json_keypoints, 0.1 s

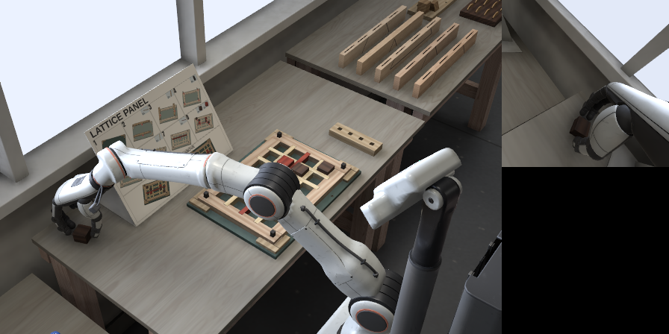R 836 229 24, 0 1 -100, 92 38 1, 52, tips 21 30 177, 34 103 178, 9 103 178, -14 57 94, -31 55 85. Base. Camera -268 870 1318, 47 -58 -67, -78 -62 0
{"arm": {"points": [835.5, 227.9, 143.8, 802.8, 214.9, 23.6, 869.3, 242.5, 24.1], "thumb": [20.8, 29.8, 176.8], "index": [33.6, 103.0, 178.3], "middle": [8.8, 103.2, 177.9], "ring": [-14.1, 57.0, 94.0], "little": [-30.5, 55.0, 84.8]}, "base": [0.0, 0.0, 0.000]}

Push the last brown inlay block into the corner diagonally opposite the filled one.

{"arm": {"points": [835.7, 227.6, 144.0, 806.1, 216.1, 23.8, 866.3, 241.0, 24.2], "thumb": [20.8, 35.8, 176.8], "index": [33.6, 97.0, 178.3], "middle": [8.8, 98.2, 177.9], "ring": [-14.2, 56.9, 93.4], "little": [-30.2, 55.0, 84.9]}}
